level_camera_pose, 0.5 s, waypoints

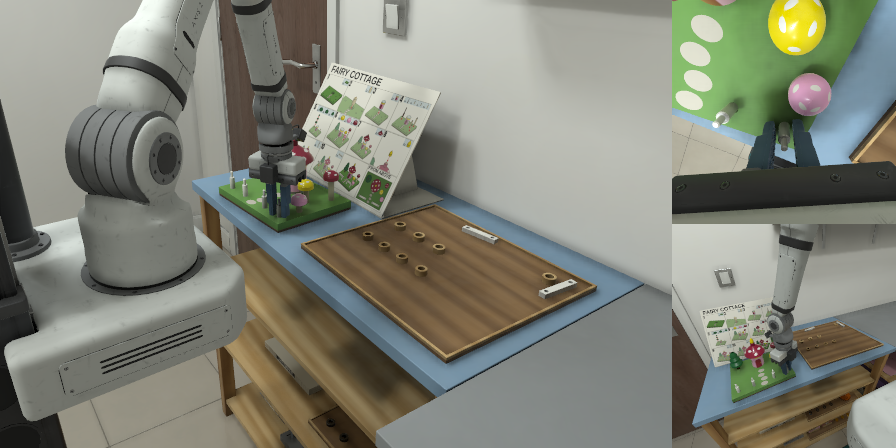R -118 503 1098, 1 100 0, 91 -1 -41, 18. Base. Camera 1342, 0 44 90, 100 -1 0
R470626524501600500591499459018 B500500500

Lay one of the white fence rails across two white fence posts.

R471621525501600500591500459026
